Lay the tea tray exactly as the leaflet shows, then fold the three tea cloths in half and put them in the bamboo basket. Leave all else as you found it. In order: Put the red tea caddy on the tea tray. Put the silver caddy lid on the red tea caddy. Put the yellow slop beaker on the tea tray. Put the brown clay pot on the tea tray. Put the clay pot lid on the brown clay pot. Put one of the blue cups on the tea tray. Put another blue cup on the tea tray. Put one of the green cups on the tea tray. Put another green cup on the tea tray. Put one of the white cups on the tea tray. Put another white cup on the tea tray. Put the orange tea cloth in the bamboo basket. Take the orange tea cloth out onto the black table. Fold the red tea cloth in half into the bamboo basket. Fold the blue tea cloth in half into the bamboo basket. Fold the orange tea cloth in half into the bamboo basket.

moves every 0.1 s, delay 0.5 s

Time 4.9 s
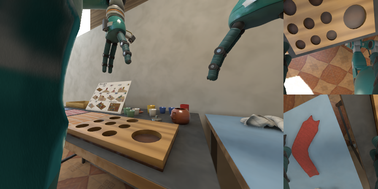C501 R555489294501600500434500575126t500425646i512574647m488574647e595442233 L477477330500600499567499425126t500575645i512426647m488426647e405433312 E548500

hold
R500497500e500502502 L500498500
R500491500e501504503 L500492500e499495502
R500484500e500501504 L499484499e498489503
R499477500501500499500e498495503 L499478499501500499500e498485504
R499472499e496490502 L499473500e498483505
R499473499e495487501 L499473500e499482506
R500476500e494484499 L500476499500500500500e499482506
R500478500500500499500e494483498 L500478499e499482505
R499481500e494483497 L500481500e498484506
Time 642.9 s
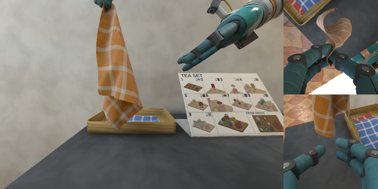C506 R531487306417555511516505599016t500483645i512516647m488516647e635453250 L481448313500600500579500439000t500505646i512495648m488495646e424411269 E500506

R493509498501500508500 L500500500500486500500
R493510498501500507500 L500500500500486500500
R493509497501500507500 L500500500500486500500
R493508497501500507500 L500500500500486500500
R493508498501500506500 L500500500500487500500
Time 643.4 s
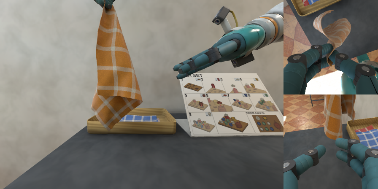C506 R528493304410541512513500599016t500483645i512516647m488516647e637458250 L481448313500600500593500463000t500505646i512495648m488495646e425410268 E500506

R493507498501500506500 L500500500500487500500e500501501
R493506498501500506500 L500500500500487500500
R493506498500500505500 L500500500500488500500
R493504499500500504500 L500499500500489500500
R493504499501500504500 L500500500500489500500
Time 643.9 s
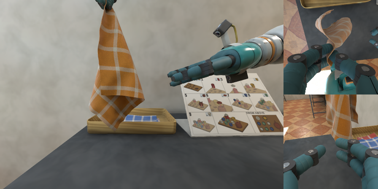C506 R523497303405528512513500599016t500483645i512516647m488516647e637467252 L481448313500600500599500490000t500504646i512495648m488495646e425409267 E500506

R493503499e497518503 L500500500500489500500
R493502499 L500500500500490500500
R493501500 L500500500500491500500
R493501500 L500500500500491500500e499503502
R494500500 L500500500500492500500
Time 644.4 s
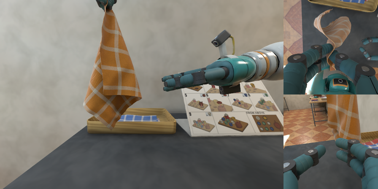C506 R519500302403519512512500599016t500483645i512516647m488516647e637478253 L481448313500600500599500513000t500504646i512495648m488495646e425408267 E500506

R495500500e498505503 L499500500500494500500e498503503
R497500500 L500499499500496500500
hold
L500501500500500500500
hold
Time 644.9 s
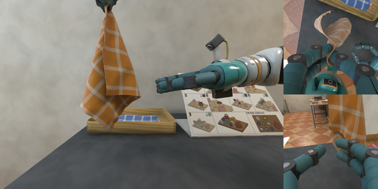C506 R516501302402518512513500599016t500483645i512516647m488516647e636482256 L481448313500600500595500531000t500504646i512495648m488495646e426409267 E500506

hold
hold
hold
hold
hold
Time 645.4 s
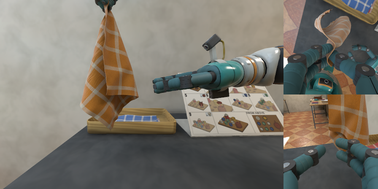C506 R514501302402518512512500599016t500483645i512516647m488516647e635483256 L481448313500600500593500536000t500504646i512495648m488495646e425409267 E500506

hold
hold
hold
hold
hold
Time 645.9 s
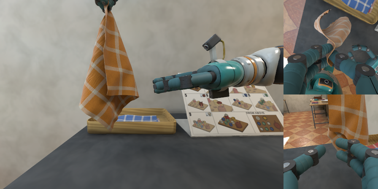C506 R514501302402518512512500599016t500483645i512516647m488516647e635483256 L481448313500600500594500535000t500504646i512495648m488495646e425409267 E500506

hold
hold
hold
hold
hold
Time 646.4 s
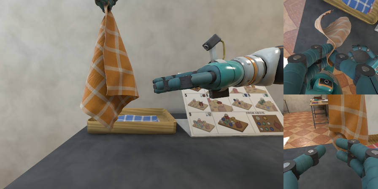C506 R515501302402518512512500599016t500483645i512516647m488516647e635483256 L481448313500600500594500535000t500504646i512495648m488495646e425409267 E500506

hold
R500500501 L500499500500501500500
L500499500500503500500
R501500502e500505499 L499500499500504500500
R501500502e500507499 L498500499500505500500
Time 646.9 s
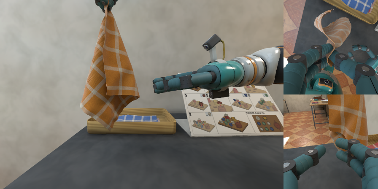C506 R515501302402518512513500599016t500483645i512516647m488516647e635483256 L481448313500600500594500535000t500504646i512495648m488495646e425409267 E500506

R501501502e500506499 L498500499500506500500
R501500502e499505500 L498500499500507500500
R502500503500499500500 L498499498500508500500
R502501503 L498500498500510500500
R502501503e499505500 L498500498500511500500
R501501503e498508500 L497500498500511500500
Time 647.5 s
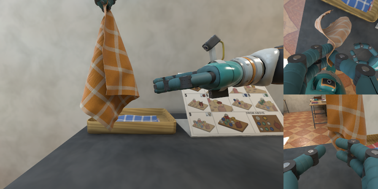C506 R515501303402518512512500599016t500483645i512516647m488516647e635485256 L481448313500600500596500529000t500504646i512495648m488495646e424410267 E500506

R502500504500499500500e498507501 L496500498500511500500
R502500505e498505501 L497500498500511500500
R502501505500499499500e498506501 L497500498500512500500
R503501505e498506501 L497499498500512500500
R503502504e499506500 L497501498499511500500
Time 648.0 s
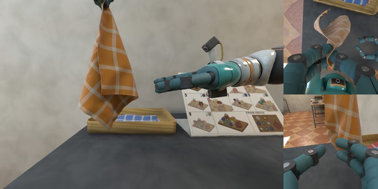C506 R516502304402518511512500599016t500483645i512516647m488516647e635488256 L480448312500600500599500511000t500504646i512495648m488495646e422411268 E500506

R502501504500499500500e498506501 L497500498500511500500
R502500505e498505502 L497499498500512500500
R502501505 L497500498500512500500
R502501504500499499500 L497500498500511500500
R502500504 L497499498500511500500
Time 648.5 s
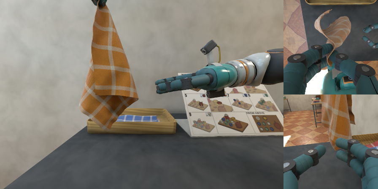C506 R517502307402519510510500599016t500483645i512516647m488516647e634491256 L478448311500600500599500489000t500504646i512495648m488495646e420412268 E500506

R502501504 L497500498500511500500
R502501504499499500500 L497500498500512500500
R502501504 L497499498500512500500
R502501504 L497500498500511500500
R502501503 L498500498500510500500
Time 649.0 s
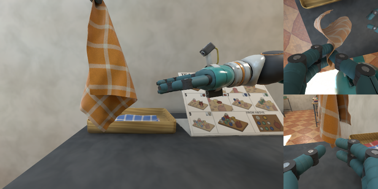C506 R518502309402520508508500600016t500483645i512516647m488516647e633492257 L476447309500600500595500467000t500504646i512496648m488495646e418413268 E500506

R501500503 L498499498500510500500e498499499
R501500503500499500500 L498500498500510500500
R501500502 L498500498500509500500
R501501502 L497501499500507500500
R501500502 L498499499500507500500
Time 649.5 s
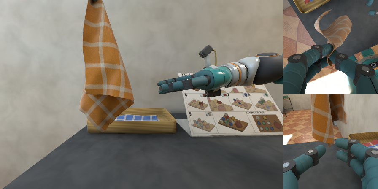C506 R519503311402520507507501600016t500483645i512516647m488516647e632493258 L475447308500600500585500448000t500504646i512496648m488495646e416415269 E500506

R501500502500500499500 L499499499500506500500
R501500502e499504501 L499500499500505500500
R501501502e498508500 L499500499500504500500
R501501501500499500500e498507500 L499500500500504500500
R501499501 L499499499500503500500
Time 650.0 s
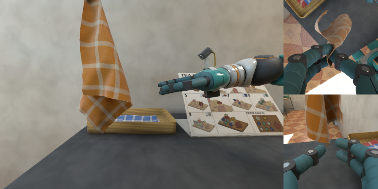C506 R520503313402520506506501600016t500483645i512516647m488516647e632494258 L473448307500600500575500434000t500504646i512496648m488495646e414415268 E500506

R500500501 L499500500500502501500
R500500501
hold
hold
L500500499
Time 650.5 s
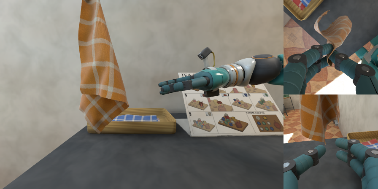C506 R520503313402521505506501600016t500483645i512516647m488516647e631496259 L473447307500600500569500428000t500504646i512496648m488495646e414416269 E500506

hold
L500500500
hold
hold
hold
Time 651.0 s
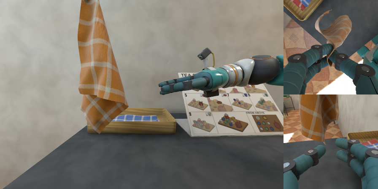C506 R520503314402521505505500600016t500483645i512516647m488516647e631496259 L473447307499600500568501427000t500504646i512496648m488495646e414416269 E500506

hold
hold
hold
hold
R496500501t500499500i500501500m500501500
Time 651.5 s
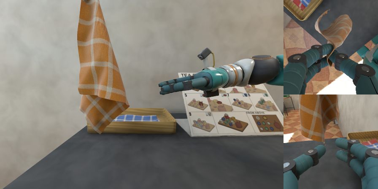C506 R520503314402521505505500600016t500483645i512516647m488516647e631496259 L473447307499600500568501427000t500504646i512496648m488495646e414416269 E500506

R492501503500500501500
R488502505500500502500
R485502507500499502500
R480502508501499502500
R477502509501499503500
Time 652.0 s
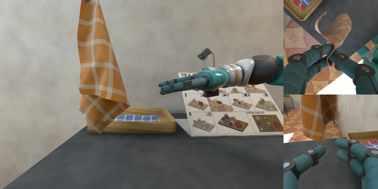C506 R520503314402521505505500600016t500483645i512516647m488516647e631496259 L473447307499600500568501427000t500504646i512496648m488495646e414416269 E500506

R477503510500499503500
R477503510500499503500
R479502509500500503500
R483502507500500502500
R486502506
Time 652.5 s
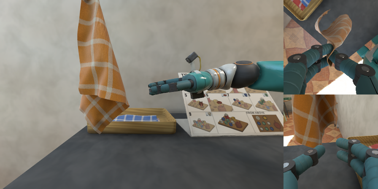C506 R510504318401516504504500600018t500482645i512517647m488517647e624502266 L473447307499600500568501427000t500504646i512496648m488495646e414416269 E500506

R488502505500500501500
R491501504500500502500
R494500503
R497500501
hold
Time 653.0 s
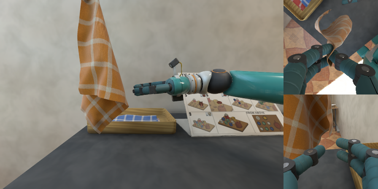C506 R500506322401512502502500600018t500482645i512517647m488517647e614507273 L473447307499600500568501427000t500504646i512496648m488495646e414416269 E500506

hold
hold
R496499500500499500500e499496503
R492498499
R488498499500499500500
